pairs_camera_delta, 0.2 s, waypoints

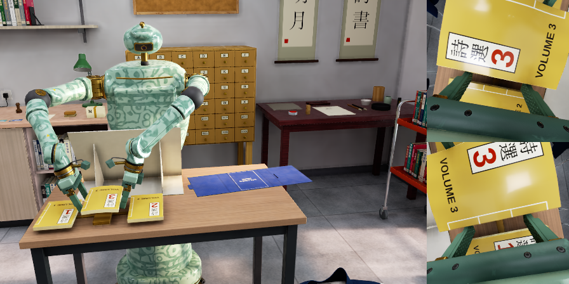R -479 222 1338, 36 87 33, 14 30 -94, 91. L -334 212 1356, -31 92 25, -15 -31 94, 91. Base. Camera 672, -1 -95 -30

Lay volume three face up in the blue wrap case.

R: position x=+3 y=-1 z=+0 rotation rx=+0.1 ry=+0.0 rz=-0.4 | L: position x=-2 y=-1 z=+0 rotation rx=-0.1 ry=-0.2 rz=+0.5 | base forward=+1 left=+6 turn_left=+0.8
